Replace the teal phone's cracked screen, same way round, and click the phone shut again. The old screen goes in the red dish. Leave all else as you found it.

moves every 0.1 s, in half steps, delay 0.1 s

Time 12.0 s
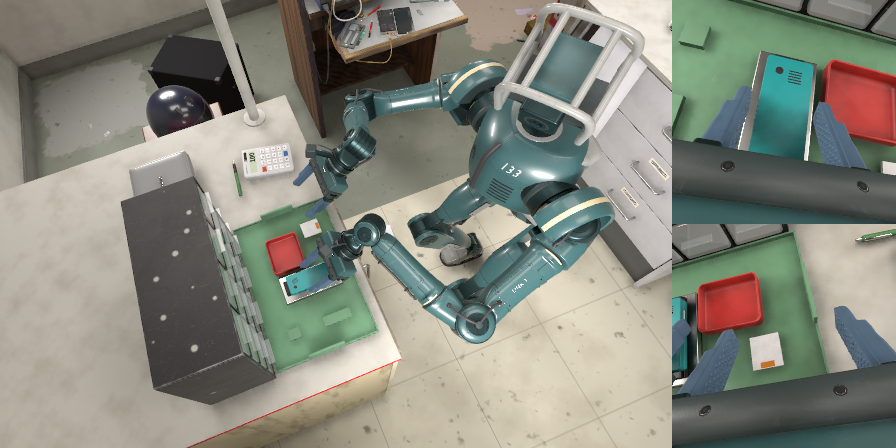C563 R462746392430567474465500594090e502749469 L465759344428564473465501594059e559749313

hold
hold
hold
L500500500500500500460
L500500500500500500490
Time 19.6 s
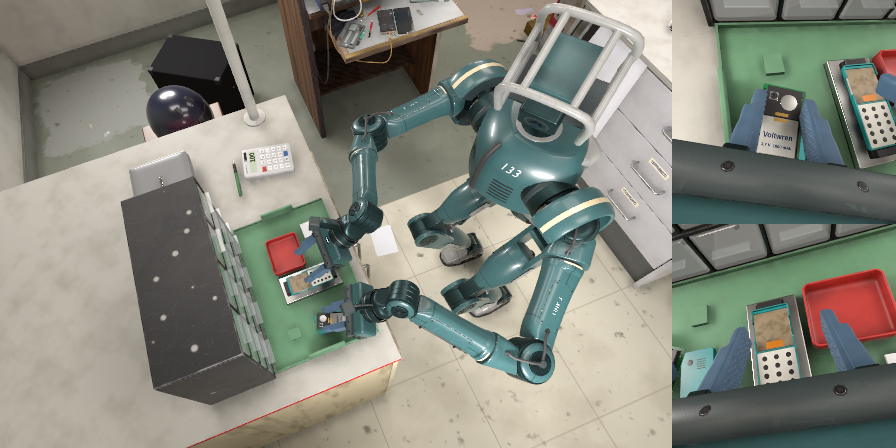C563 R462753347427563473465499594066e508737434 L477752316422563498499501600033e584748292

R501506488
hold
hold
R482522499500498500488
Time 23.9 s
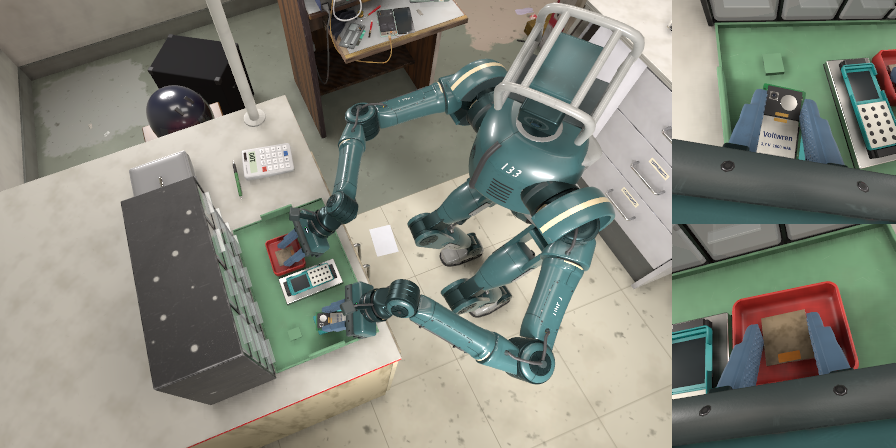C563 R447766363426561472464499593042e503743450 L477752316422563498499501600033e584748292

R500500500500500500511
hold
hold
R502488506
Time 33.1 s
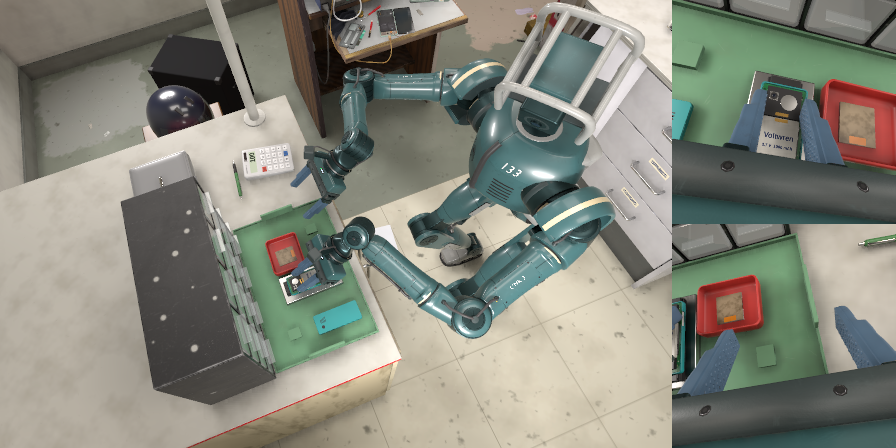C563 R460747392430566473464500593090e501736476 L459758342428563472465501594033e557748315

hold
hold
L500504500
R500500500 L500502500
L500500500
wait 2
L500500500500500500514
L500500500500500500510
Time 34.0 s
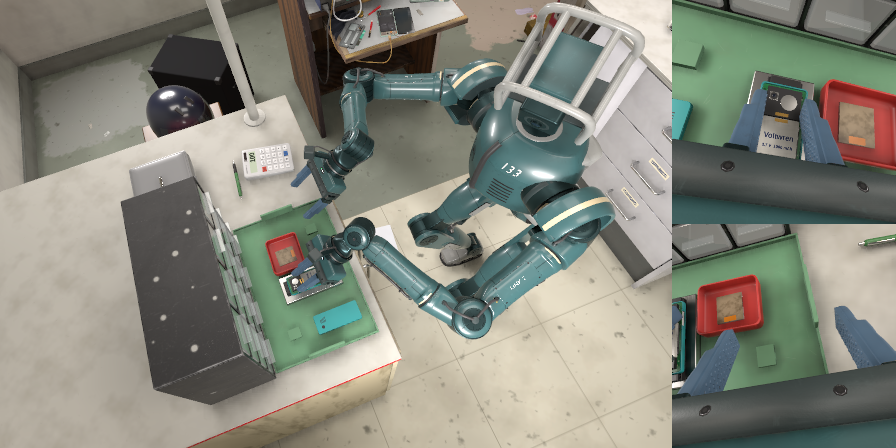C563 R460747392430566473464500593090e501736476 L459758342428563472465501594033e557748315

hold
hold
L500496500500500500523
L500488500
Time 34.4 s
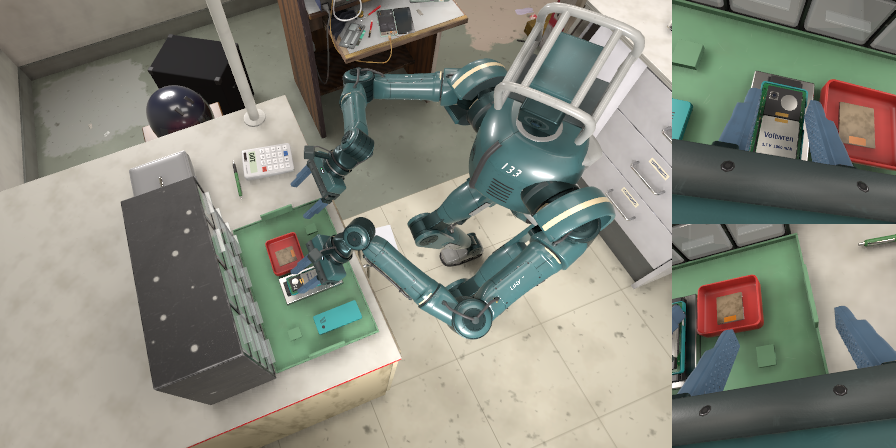C563 R460747392430566473464500593090e501736476 L459758342428563472465501594043e557748315

L513480491
L536472475
L557472459500500498500
L570480452
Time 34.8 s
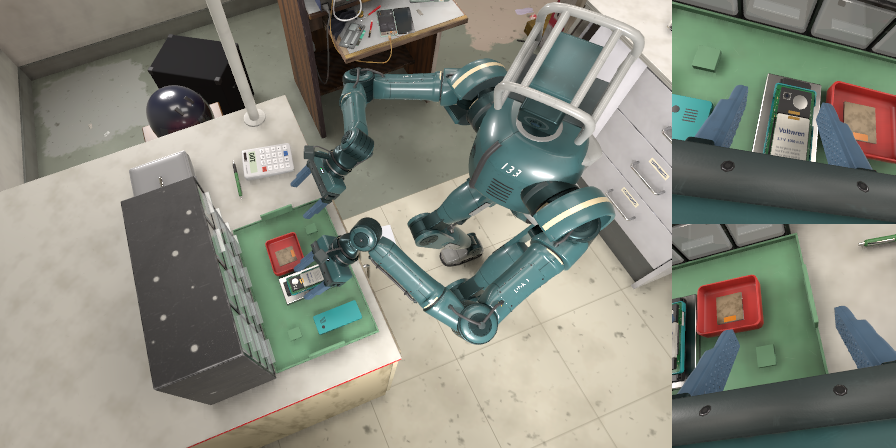C563 R460747392430566473464500593090e501736476 L464754338428563472465501594066e559747312

L578492447
L580500445
L572508452502500498500
L557514463
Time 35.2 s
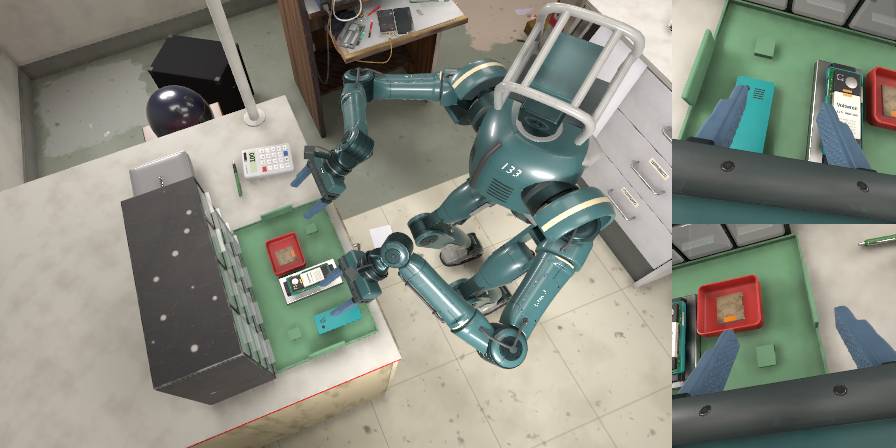C563 R460747392430566473464500593090e501736476 L481752327428564472465501594066e572747299

L536516477
L515510489
hold
hold
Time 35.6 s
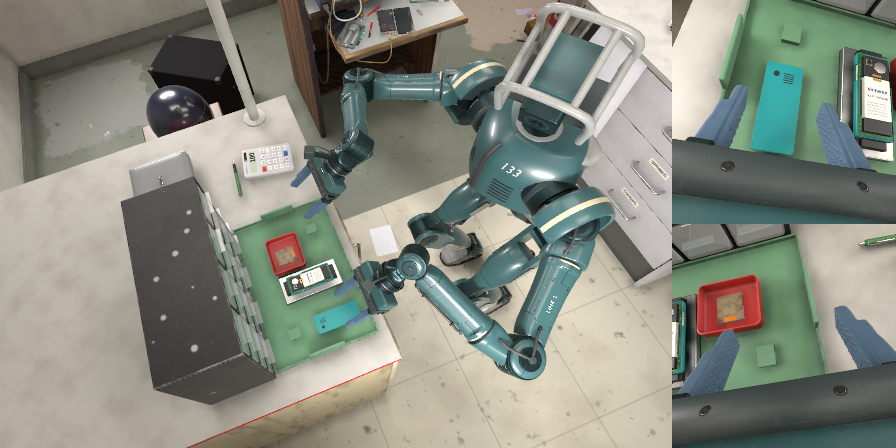C563 R460747392430566473464500593090e501736476 L487755323428564473465501594066e581749294

hold
L486516495500500500492
L473534490
L475544490
L485544493
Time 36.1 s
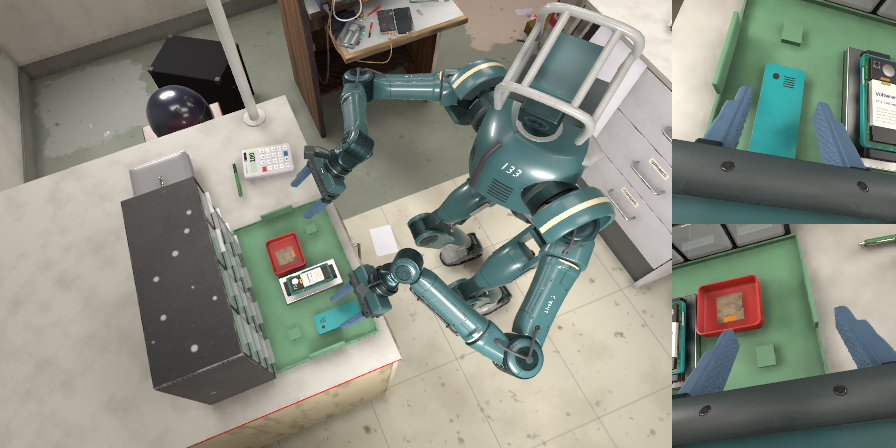C563 R460747392430566473464500593090e501736476 L483759321429565473465501594058e580751295

L494530498
L498516500
L500506500
hold
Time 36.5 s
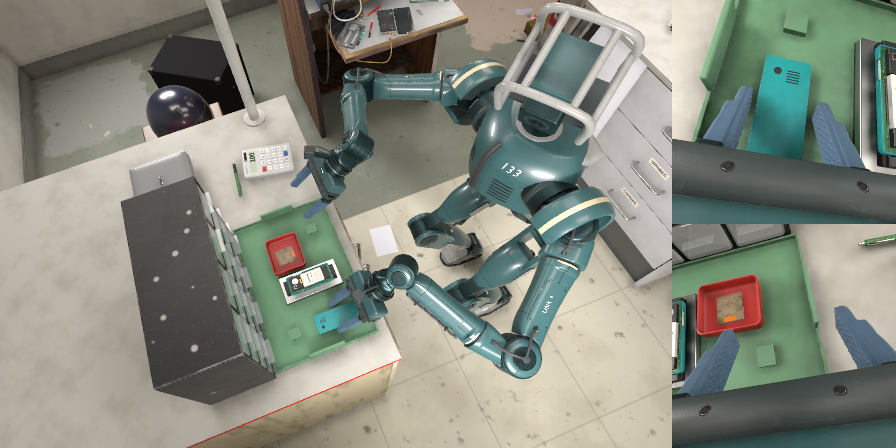C563 R460747392430566473464500593090e501736476 L482765321428564473465501594058e580754295

hold
L500500500500500498460
L500500500500500498460
L500498500500500500460
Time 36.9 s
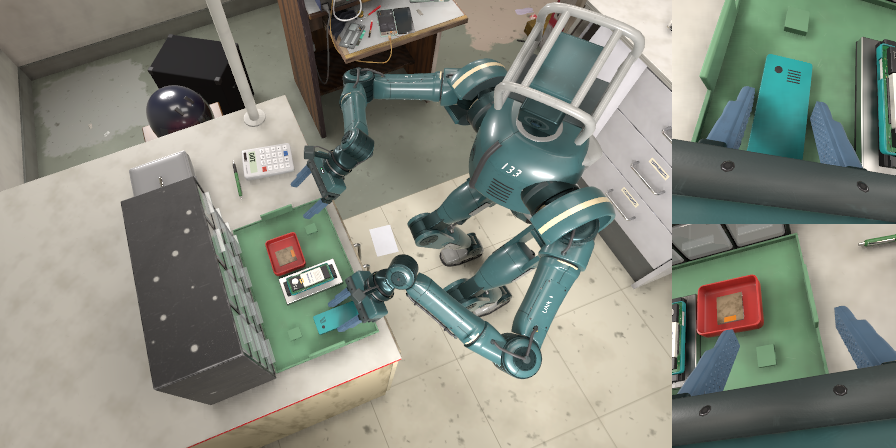C563 R460747392430566473464500593090e501736476 L482765321429565473465501594050e580754295

L500500500500500500490
L500500500500500500490
L500500500500500500490
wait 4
L491474511
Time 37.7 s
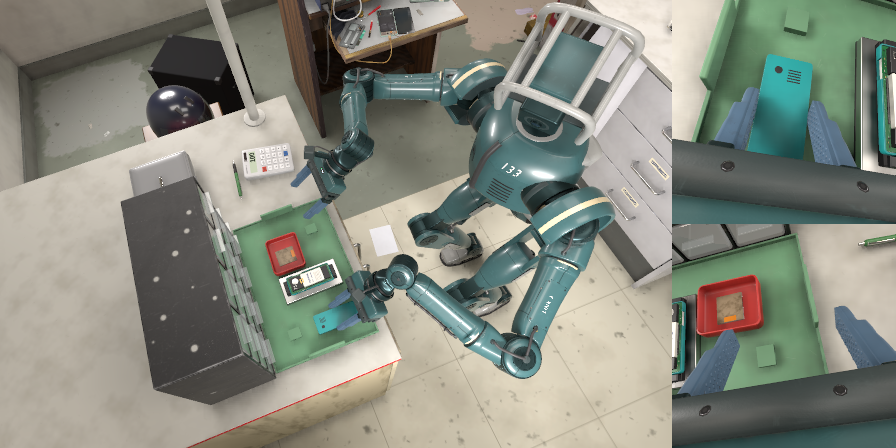C563 R460747392430566473464500593090e501736476 L482765321429565473465501594047e580754295

L482448524
L466446547
L451460566
L442478577
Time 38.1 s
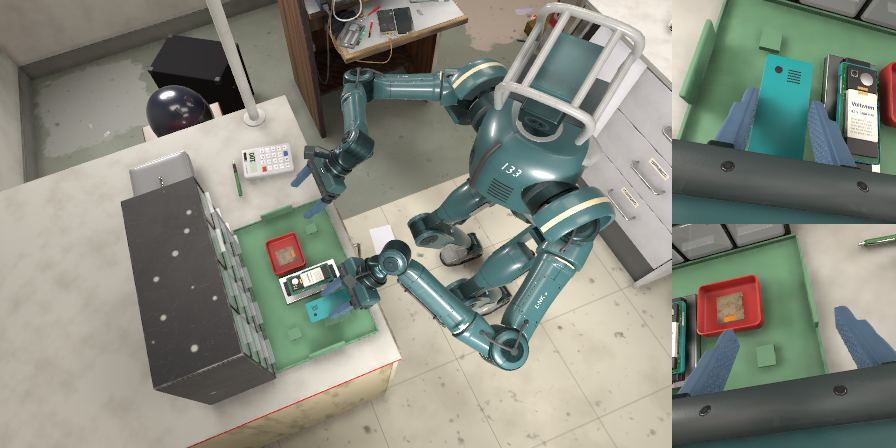C563 R460747392430566473464499593090e501736476 L477756328429565473465501594047e573750299

L444494577
L457510560
L471516540
L488512519
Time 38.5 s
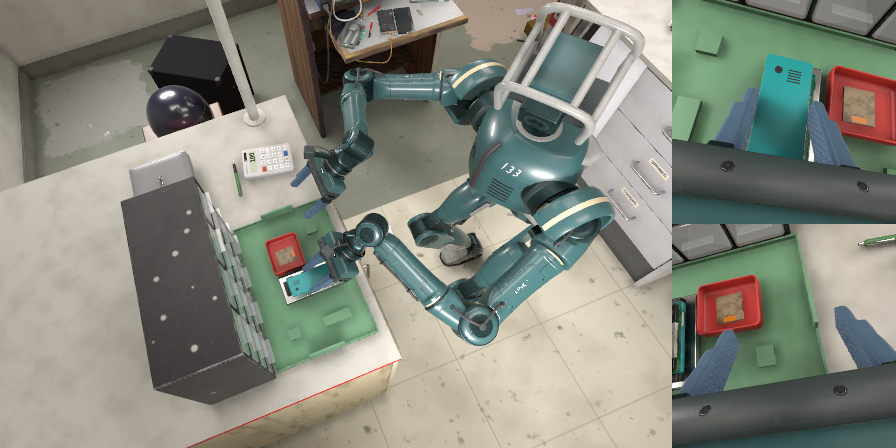C563 R460747392430566473464500593090e501736476 L466755342429565472465501594047e559747311

L497506506
hold
hold
L500504500500500498500
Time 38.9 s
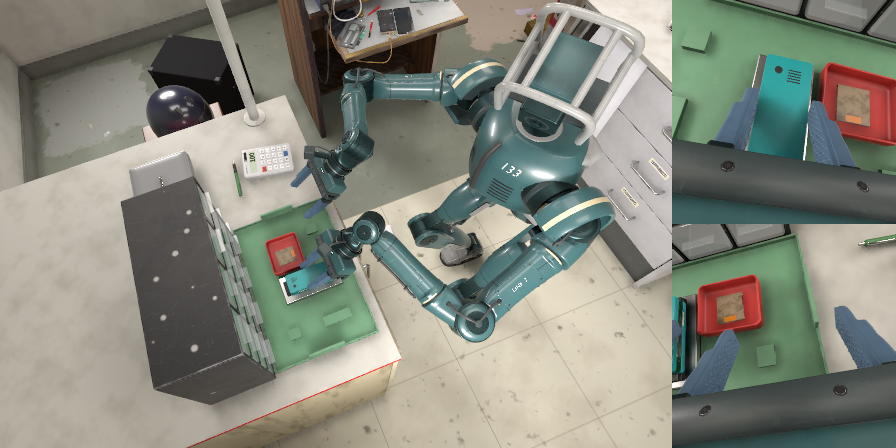C563 R460747392430566473464500593090e501736476 L465757344429565473465501594047e558748313

L500510500
L500512500
L500510500
L500508500
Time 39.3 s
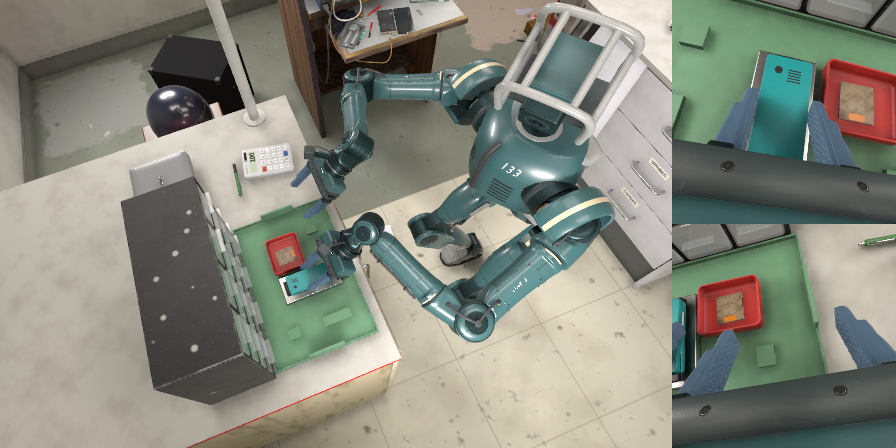C563 R460747392430566473464500593090e501736476 L465758344429565473465501594047e558749313

L500510500
L500508500
hold
hold
L500504500
L500500500
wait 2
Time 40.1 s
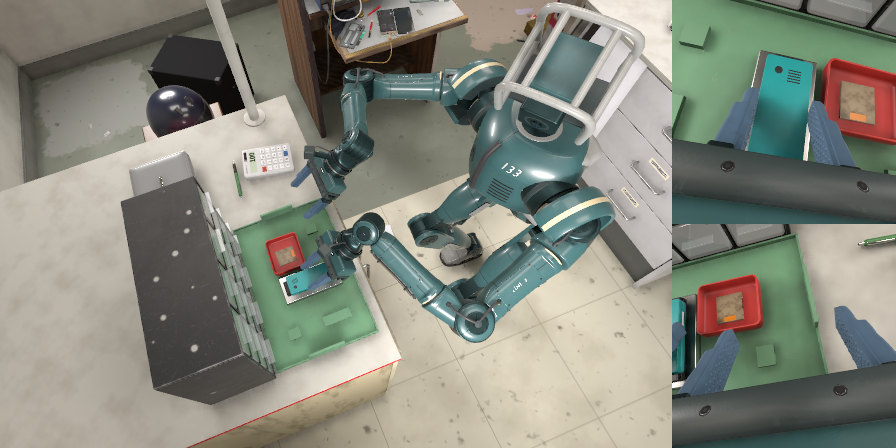C563 R460747392430566473464500593090e501736476 L465759344429565472465502594047e558749313

L500500500500500500515
L500500500500500500511
hold
hold
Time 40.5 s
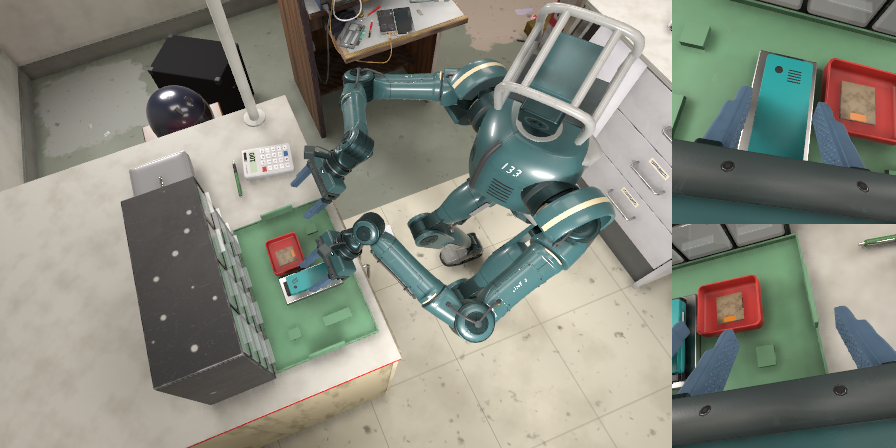C563 R460747392430566473464500593090e501736476 L465759344429565472465502594058e558749313

L504484502502500500527
L510456501
L524432502
L542422503
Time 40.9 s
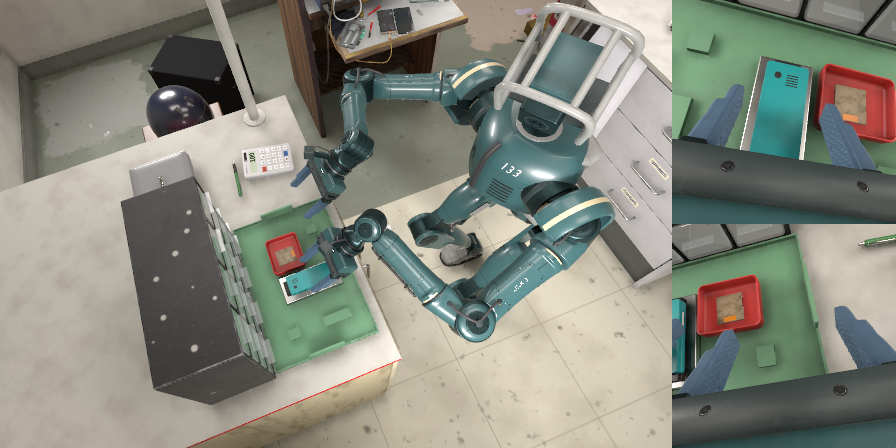C563 R460747392430566473464500593090e501736476 L467752344429565473465501594076e558747313

L550428502
L546442500
L534464501
L516486501
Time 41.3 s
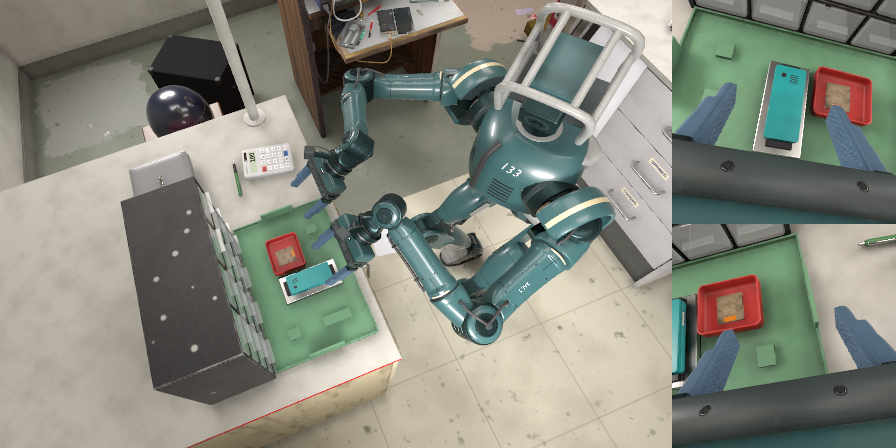C563 R460747392430566473464500593090e501736476 L477738345429565473465501594085e559740310

hold
hold
L500500500500500502500
hold
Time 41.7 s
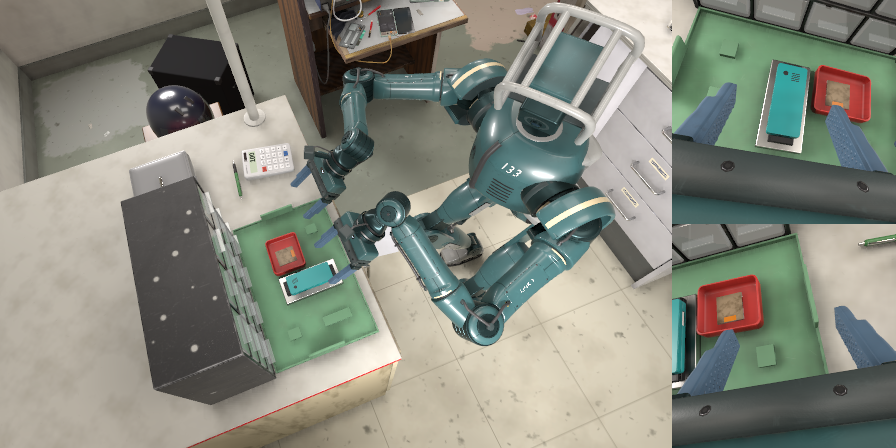C563 R460747392430566473464500593090e501736476 L478738345429565473465501594085e559739310

L500500500
hold
hold
hold
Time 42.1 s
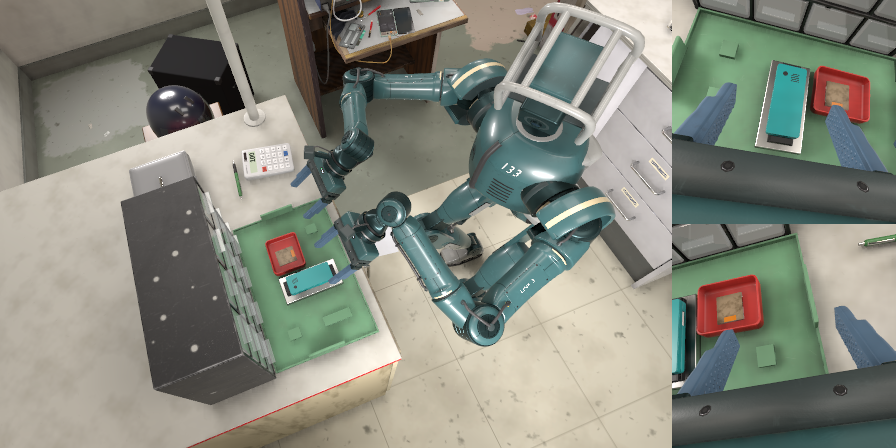C563 R460747392430566473464500593090e501736476 L478738345429565473465501594085e560740310

hold
hold
hold
hold
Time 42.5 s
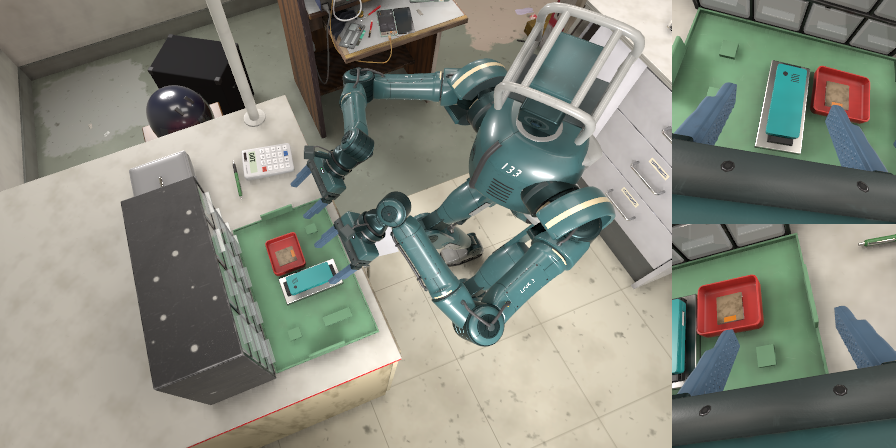C563 R460747392430566473464500593090e501736476 L478738345429565473465501594085e560740310

done
